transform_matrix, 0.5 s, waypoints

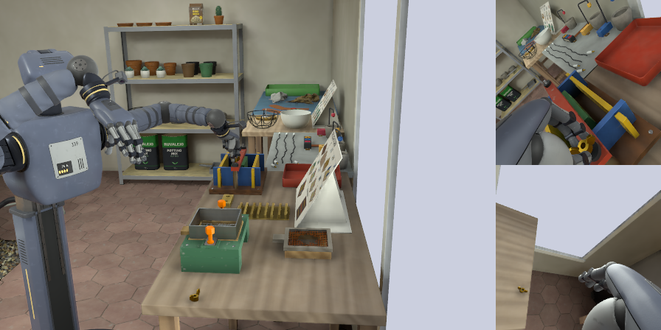R 571 -148 395, 0 0 -100, 100 0 0, 96, tips 15 -12 123, 21 106 124, 4 106 125, -13 107 122, -28 104 102. L 308 632 152, 1 7 -100, 24 -97 -7, 9, tips 15 -33 124, 24 -58 126, 6 -56 125, -10 -43 56, -22 -42 51. Base. Camera 1483 -904 704, -56 78 -29, 81 58 -2
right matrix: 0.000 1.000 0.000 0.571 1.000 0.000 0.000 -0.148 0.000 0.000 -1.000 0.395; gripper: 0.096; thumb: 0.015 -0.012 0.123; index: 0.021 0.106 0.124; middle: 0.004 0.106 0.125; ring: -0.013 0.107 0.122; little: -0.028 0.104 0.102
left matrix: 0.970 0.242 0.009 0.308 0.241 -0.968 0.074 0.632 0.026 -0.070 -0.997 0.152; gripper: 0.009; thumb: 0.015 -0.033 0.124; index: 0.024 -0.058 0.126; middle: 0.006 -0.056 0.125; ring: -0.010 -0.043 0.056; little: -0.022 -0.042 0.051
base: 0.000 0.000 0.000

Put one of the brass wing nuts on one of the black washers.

left matrix: 0.997 0.070 0.024 0.308 0.068 -0.995 0.078 0.632 0.030 -0.076 -0.997 0.147; gripper: 0.000; thumb: 0.017 -0.042 0.122; index: 0.022 -0.048 0.122; middle: 0.006 -0.055 0.124; ring: -0.010 -0.043 0.055; little: -0.021 -0.041 0.051
